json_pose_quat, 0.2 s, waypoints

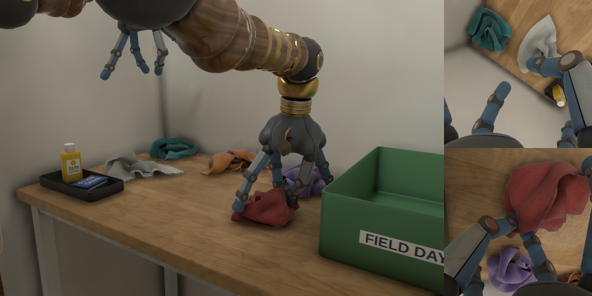R 524 -214 49, 8 9 -99, 52 84 11, 1, tips 0 -8 180, 115 0 177, 0 12 181, -124 0 174. L 639 250 300, 21 0 -98, -25 -97 -6, 41, tips 0 30 179, 146 0 158, 0 -30 179, -144 0 160. Base. Camera -181 -481 339, 83 50 -25, 52 -86 0
{"right": {"position": [0.524, -0.214, 0.049], "rotation": [0.025, 0.275, 0.960, 0.052], "gripper": 0.001, "thumb": [0.000, -0.008, 0.180], "index": [0.115, 0.000, 0.177], "middle": [0.000, 0.012, 0.181], "ring": [-0.124, 0.000, 0.174]}, "left": {"position": [0.639, 0.250, 0.300], "rotation": [0.016, -0.986, 0.131, -0.106], "gripper": 0.041, "thumb": [0.000, 0.030, 0.179], "index": [0.146, 0.000, 0.158], "middle": [0.000, -0.030, 0.179], "ring": [-0.144, 0.000, 0.160]}, "base": [0.000, 0.000, 0.000]}

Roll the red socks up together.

{"right": {"position": [0.524, -0.210, 0.070], "rotation": [0.032, 0.274, 0.960, 0.040], "gripper": 0.000, "thumb": [0.000, 0.019, 0.163], "index": [0.116, 0.000, 0.177], "middle": [0.000, -0.027, 0.152], "ring": [-0.130, 0.000, 0.170]}, "left": {"position": [0.638, 0.250, 0.300], "gripper": 0.040, "ring": [-0.147, 0.000, 0.157]}}
